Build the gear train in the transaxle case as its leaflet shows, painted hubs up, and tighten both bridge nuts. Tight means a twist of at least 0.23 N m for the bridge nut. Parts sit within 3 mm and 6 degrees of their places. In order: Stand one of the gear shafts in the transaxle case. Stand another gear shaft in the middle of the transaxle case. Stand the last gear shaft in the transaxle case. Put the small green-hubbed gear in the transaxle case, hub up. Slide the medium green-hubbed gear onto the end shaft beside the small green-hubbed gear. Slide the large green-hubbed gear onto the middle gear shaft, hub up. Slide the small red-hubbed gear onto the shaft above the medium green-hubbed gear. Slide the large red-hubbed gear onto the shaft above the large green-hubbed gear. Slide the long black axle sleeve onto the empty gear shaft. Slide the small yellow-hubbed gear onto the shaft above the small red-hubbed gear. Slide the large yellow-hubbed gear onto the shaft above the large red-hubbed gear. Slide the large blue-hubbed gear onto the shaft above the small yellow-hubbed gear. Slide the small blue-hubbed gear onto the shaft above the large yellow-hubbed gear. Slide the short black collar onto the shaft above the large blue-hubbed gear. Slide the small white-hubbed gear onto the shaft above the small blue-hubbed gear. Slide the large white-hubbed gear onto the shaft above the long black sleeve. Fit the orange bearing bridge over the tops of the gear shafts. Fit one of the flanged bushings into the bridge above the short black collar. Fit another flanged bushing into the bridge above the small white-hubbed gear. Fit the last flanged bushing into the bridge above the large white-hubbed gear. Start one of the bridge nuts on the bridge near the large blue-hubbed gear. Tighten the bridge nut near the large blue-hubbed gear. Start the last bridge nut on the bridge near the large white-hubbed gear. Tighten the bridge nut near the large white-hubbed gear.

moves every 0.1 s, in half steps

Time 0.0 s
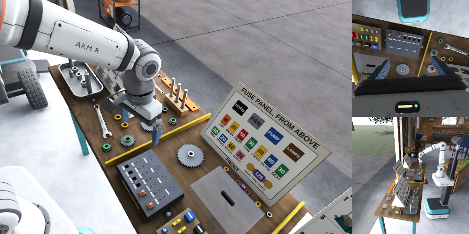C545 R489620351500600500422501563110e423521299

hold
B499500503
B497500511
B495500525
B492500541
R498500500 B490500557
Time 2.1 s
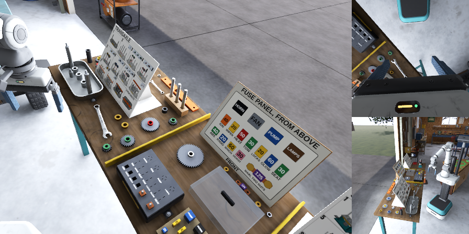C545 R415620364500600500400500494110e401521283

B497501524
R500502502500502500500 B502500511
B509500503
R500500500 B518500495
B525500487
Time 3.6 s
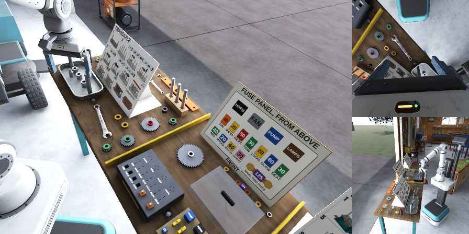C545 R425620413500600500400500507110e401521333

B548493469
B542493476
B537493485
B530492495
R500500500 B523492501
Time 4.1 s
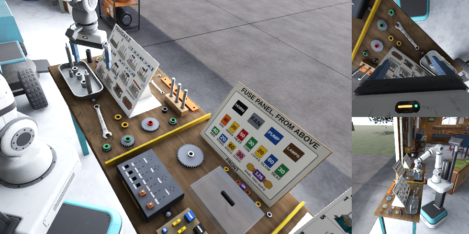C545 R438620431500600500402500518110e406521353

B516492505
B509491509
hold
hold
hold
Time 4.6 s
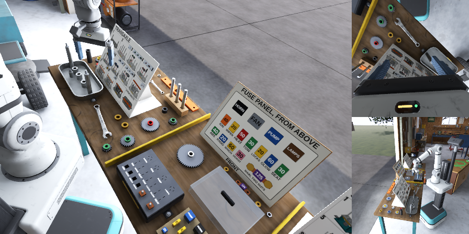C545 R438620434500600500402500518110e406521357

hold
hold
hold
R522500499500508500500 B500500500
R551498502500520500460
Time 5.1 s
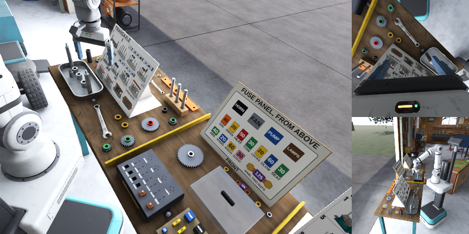C545 R439620435500600500402500519110e407521358

R591498507500540500460
R620498510500558500460
R635500517500576500460
R637500522500586500460
R632498531498592500460
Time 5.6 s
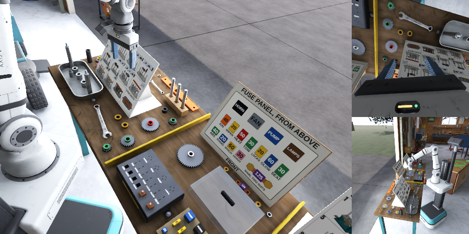C545 R468620438500600500425499566074e417524369

R625498540498594498460
R621498552500596498464
R616500563500594498500
R613504573500592500500
R610514582500586500500
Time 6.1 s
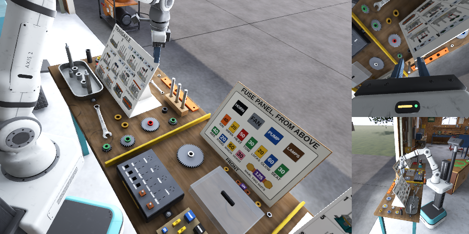C545 R498619451499600500497500600029e437534386

R596544579500572498500
R579578569500554498500
R557608554502536498500
R539618538502522498500
R521602522502510498500
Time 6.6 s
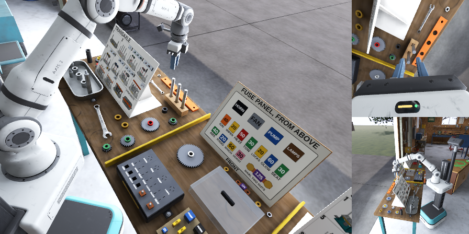C545 R517639466500600500540500592029e455554403

R507572511500504500500
R500538504
hold
hold
hold
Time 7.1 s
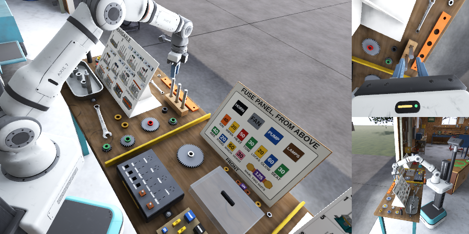C545 R518649467500600500542501591029e457558406

hold
R500520502
R501538506502500500500
R500554504
R500554502
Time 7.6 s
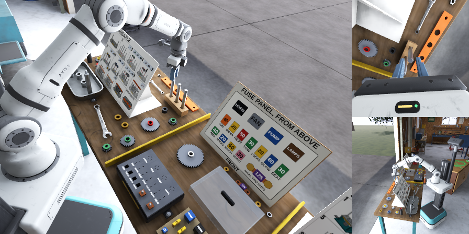C545 R518655468500600500542500591029e458560407

R500552498
R500546500
R500528500
hold
hold
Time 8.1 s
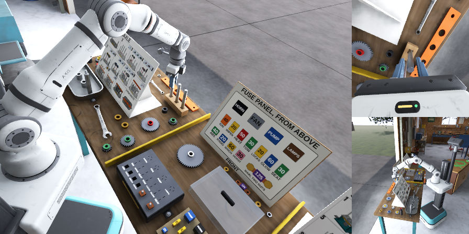C545 R518664468500600500542500591029e460564409

R500498500500500498471
hold
R500500500500500500500
hold
hold
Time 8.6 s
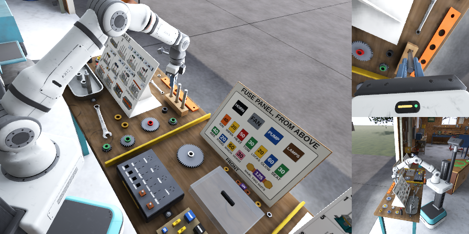C545 R518664468500600500542500591016e460564409

hold
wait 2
R500474500
R496446502
R483408512500498500500
R466386522500496500500
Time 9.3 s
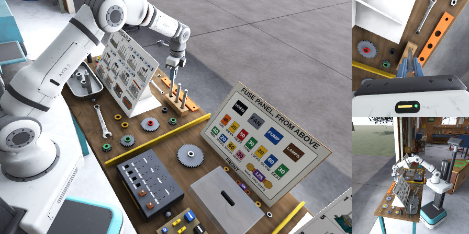C545 R516652470500600500541500591015e458560408

R446376540502492500500
R431380550500488500500
R424386555500484500500
R424386555500482500500
R422388553500482500500
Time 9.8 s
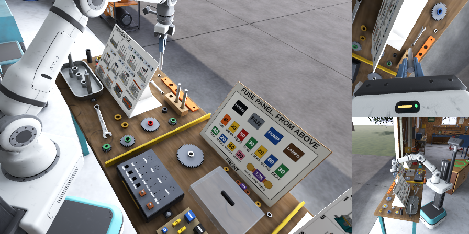C545 R499623482501600500530500595015e446551408

R421386551500482500500
R419388552500480502500
R417390550500478502500
R407406551500474500500
R395426552500472500500
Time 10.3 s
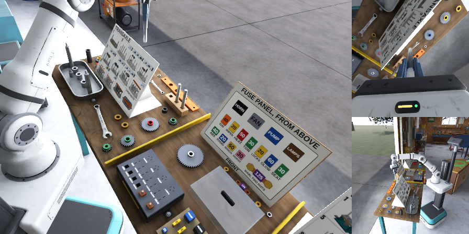C545 R477596495500600500511500599015e436551413

R379458552500468500500
R371490549500464500500
R370526541502464500500
R373554533502466502500
R380576522500470502500
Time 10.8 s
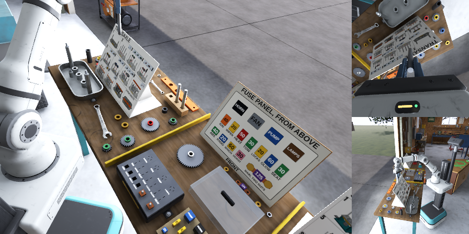C545 R446600507500600500481500598015e422550417

R385584515500470500500
R385586511500472500500
R384586505500472500500
R385586501500474502500
R385586497500476502500
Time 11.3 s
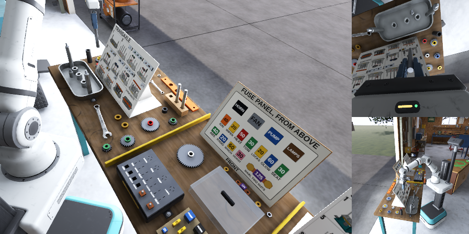C545 R416623509500600500458500591015e409548418

R385584495500478500500
R384586493500478500500
R388588493500482500500
R398586492500486500500
R425572493500490500500
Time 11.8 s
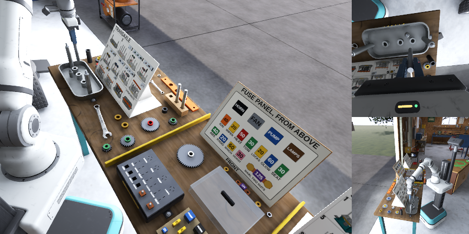C545 R389645508501600500444500583015e397552422

R455556493500494502500
R484530498
R496510498
hold
hold
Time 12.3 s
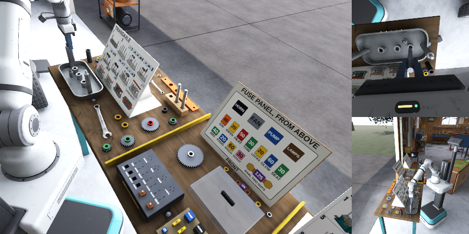C545 R385651508500600500442499582015e394554424

hold
R502498500
hold
R502498500
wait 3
R498508498
R496518498
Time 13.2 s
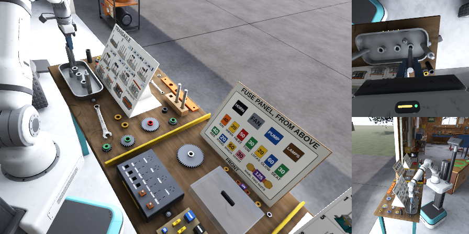C545 R385652508500600500442499582015e394554424

R496524498
R498522500
R500522498
R500522498
R502522500500500500500
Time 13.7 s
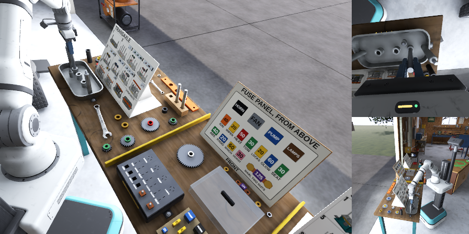C545 R385659508499600500442499582015e394557426

R500518500
R500510500
hold
hold
R500500500500500500516
hold
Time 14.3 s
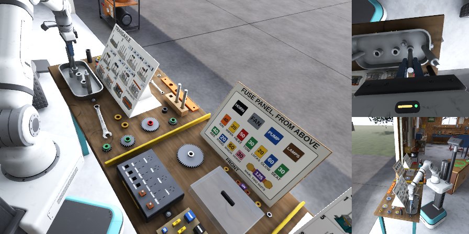C545 R385661508499600500442499582015e394558427

hold
hold
hold
hold
hold
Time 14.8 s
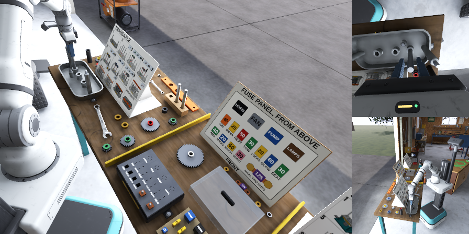C545 R385661508499600500442499582031e394558427

hold
R502476498
R504452498
R519424494500502500500
R543416485500506500497
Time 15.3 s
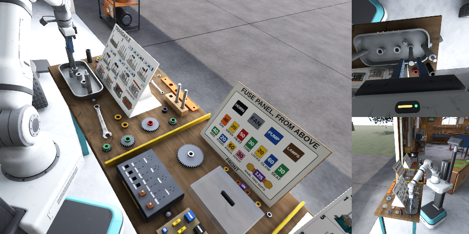C545 R386653507499600500443500582031e395554424

R580426475500512500500
R608444463500516500500
R626456457498520500500
R628458455498524500500
R628458455500526498500
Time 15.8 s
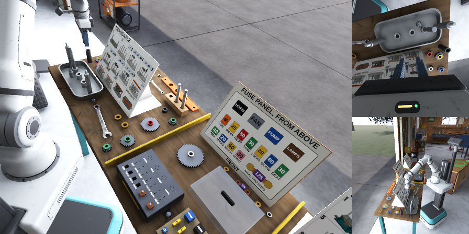C545 R412638498499600500456499590028e407543413

R628458455500528498500
R630458457500530498500
R630460457498532500500
R628458457498534500500
R628458457500534498500
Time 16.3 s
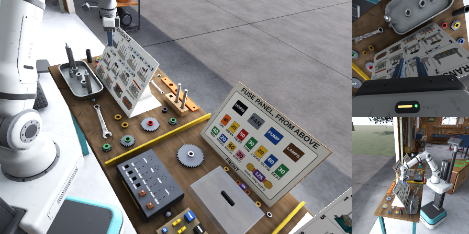C545 R444628487499600500481500598028e419538403

R628458457500534498500
R630462457500534498500
R632472456500534500500
R632484454500532498500
R634492454498532498500
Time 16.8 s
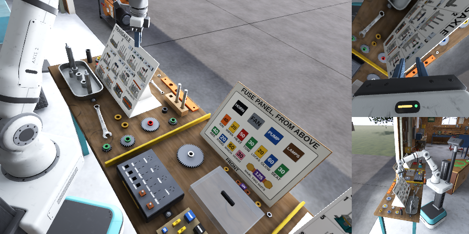C545 R477620475499600501511499599028e431538398

R634498454498530498500
R632512454500528500500
R626528457500526500500
R614556461500522498500
R601584466500518498500
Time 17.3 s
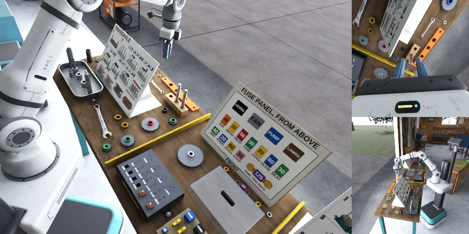C545 R509624464499600500534500594028e448545398

R587602470500514498500
R577602473500510498500
R552588482500506498500
R525566491
R506534497
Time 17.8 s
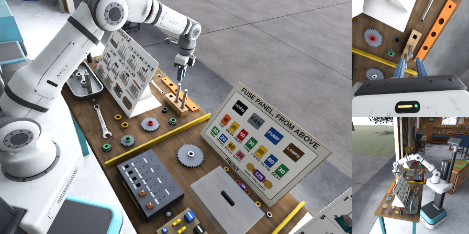C545 R525647458500600500542500591028e460556401

hold
R500500500
hold
hold
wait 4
R498520498
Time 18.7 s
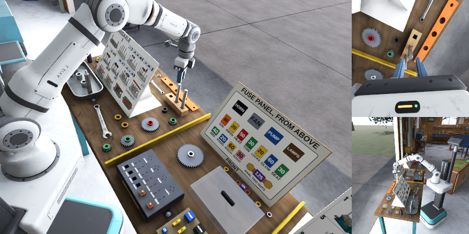C545 R525649458501600500541500591028e460557401

R498540498
R500554500
R500554500
R500554498
R500546498
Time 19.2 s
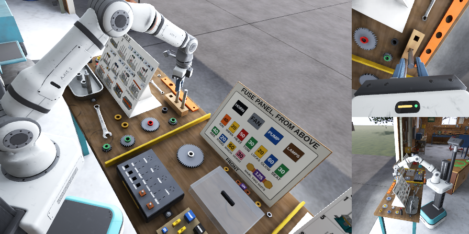C545 R525662458500600500541500591028e463561403

R500528500
hold
hold
R500498500500500500472
hold
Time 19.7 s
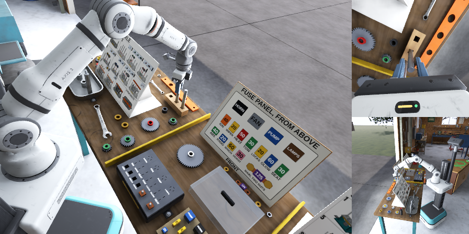C545 R525664458500600500541500591024e464562404

R500500500
hold
hold
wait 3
R500476500
R498448500
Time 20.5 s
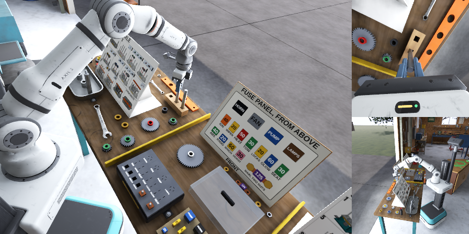C545 R525662458500600500541500591015e463562404

R485408512500498500500
R466384522500496500500
R446374538500492502500
R433380548500488500500
R428384553500486500500
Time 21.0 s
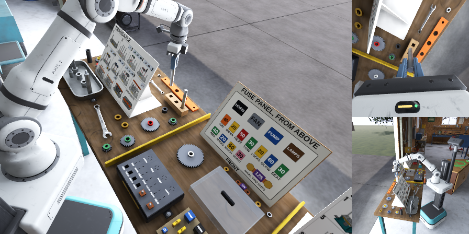C545 R514634466500600500535500593015e453552402

R424384553500484500500
R423384551500482502500
R423386549500482500500
R423386547500480500500
R419388548500478500500
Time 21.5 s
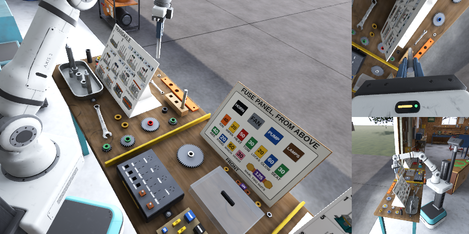C545 R495605479500600500520500598015e442546403

R411404549500476502500
R397428550500472502500
R381462550500468500500
R371492549502464500500
R370528541502464500500
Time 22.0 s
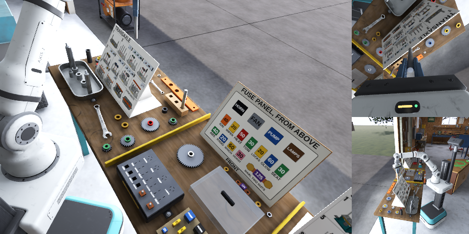C545 R466594492500600500493500600015e430544407

R375556531500466502500
R380574522500468500500
R383582516500470500500
R384584509500472500500
R384586505500472502500
